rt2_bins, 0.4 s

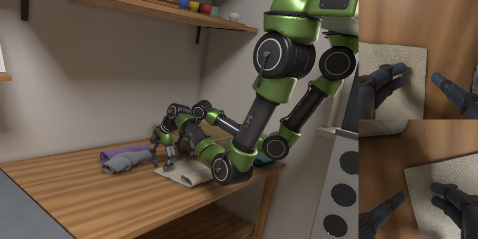R 587 -60 32, -7 0 -100, -100 0 7, 38, tips 0 -28 146, 12 27 147, -12 27 147. L 567 114 32, -7 0 -100, 99 9 -7, 37, tips 0 28 146, 12 -26 147, -12 -26 146. Base. Camera -292 1039 533, 63 -74 -23, -73 -67 13

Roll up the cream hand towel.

0 128 128 123 128 128 128 181 128 128 128 128 128 128 128 128 128 128 127 123 128 128 128 180 128 128 128 128 128 128 128 128 128 128 128 128
